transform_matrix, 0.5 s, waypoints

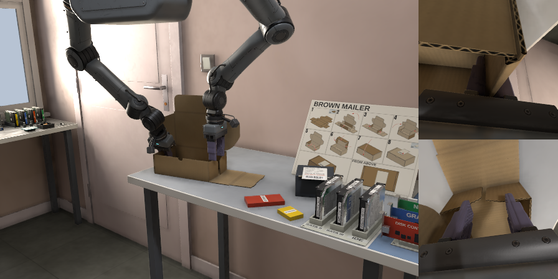R 339 -62 887, 2 0 -100, -100 -1 -2, 54. L 362 179 833, 45 5 -89, -1 100 5, 14. Base. Camera -906 -747 1307, 84 48 -25, 49 -87 -3
right matrix: 0.007 -1.000 0.016 0.339 -1.000 -0.007 0.000 -0.062 0.000 -0.016 -1.000 0.887; gripper: 0.054
left matrix: -0.892 -0.010 0.452 0.362 0.016 0.998 0.053 0.179 -0.452 0.055 -0.890 0.833; gripper: 0.014
base: 0.000 0.000 0.000

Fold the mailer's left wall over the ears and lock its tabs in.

left matrix: -0.884 -0.011 0.467 0.363 0.026 0.997 0.073 0.182 -0.466 0.077 -0.881 0.816; gripper: 0.013
